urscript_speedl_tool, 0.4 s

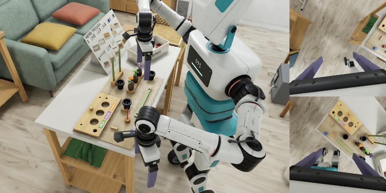R 20 735 940, 0 100 0, -24 0 97, 128. L 28 786 444, 0 100 0, -32 0 95, 128. Base. Camera 1874, 3 70 71, 100 -4 0

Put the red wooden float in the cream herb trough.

speedl(in_tool([0.090, -0.046, 0.200, 0.00, 0.00, 0.59]), a=5) # right
rq_move(80) # right
speedl(in_tool([0.000, 0.000, 0.000, 0.00, 0.00, 0.00]), a=5) # left
rq_move(0) # left
set_base([0.000, 0.000, 0.000])
